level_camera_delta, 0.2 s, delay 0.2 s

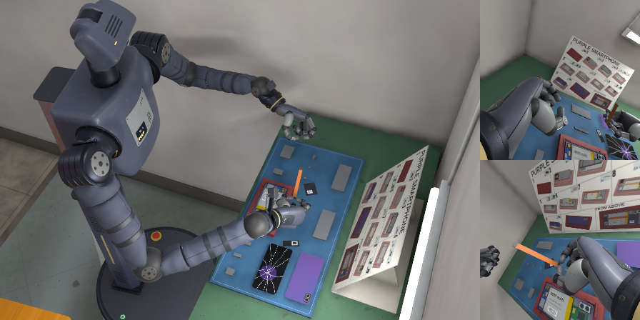R 100 1418 995, 8 45 89, 95 24 -21, 0, tips 18 36 106, 19 56 108, 7 44 68, -10 41 61, -21 40 55. L 132 1368 1178, 9 49 -87, -99 -3 -12, 4, tips 18 -33 106, 18 -61 107, 6 -43 74, -10 -40 66, -21 -39 60. Camera 1548, -4 78 63, 100 5 0

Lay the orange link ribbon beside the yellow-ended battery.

R501490515530503506500t500502499i500497498m500500500r500500500l500500501 L497494462473501515501t500501500i500499500m500500500r500500500l501500500
